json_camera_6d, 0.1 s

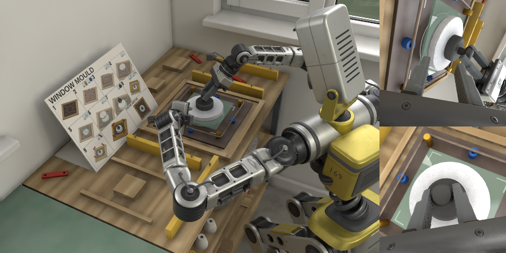R 58 -121 1514, -62 67 41, -18 -63 76, 29. L -7 -40 1410, 30 -12 95, 16 -97 -18, 37. Base. Camera 1773, -2 -77 -64
{"right": {"position": [0.058, -0.121, 1.514], "rotation": [-0.766, -0.392, -0.509, -0.181, -0.629, 0.756], "gripper": 0.029}, "left": {"position": [-0.007, -0.040, 1.410], "rotation": [-0.941, -0.201, 0.273, 0.156, -0.972, -0.176], "gripper": 0.037}, "base": [0.000, 0.000, 0.000]}

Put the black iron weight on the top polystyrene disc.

{"right": {"position": [0.058, -0.121, 1.515], "rotation": [-0.764, -0.394, -0.511, -0.181, -0.629, 0.756], "gripper": 0.000}, "left": {"position": [-0.007, -0.040, 1.409], "rotation": [-0.941, -0.201, 0.273, 0.157, -0.972, -0.176], "gripper": 0.037}, "base": [0.000, 0.000, 0.000]}
